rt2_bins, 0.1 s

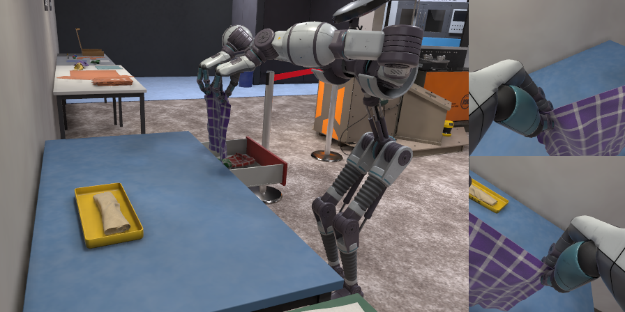R 765 -70 1141, 12 1 -99, 99 0 12, 0, tips 18 51 153, 31 61 154, 5 62 155. L 774 120 1153, 11 -24 -97, -99 0 -12, 0, tips 20 -49 154, 31 -62 155, 7 -61 154. Base. Camera 1294 1514 1433, -36 -87 -33, -93 37 4

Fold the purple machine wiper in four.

0 128 127 122 128 129 128 255 128 128 128 128 128 128 128 128 128 129 128 123 127 131 128 255 128 128 128 128 128 128 128 128 128 128 128 128
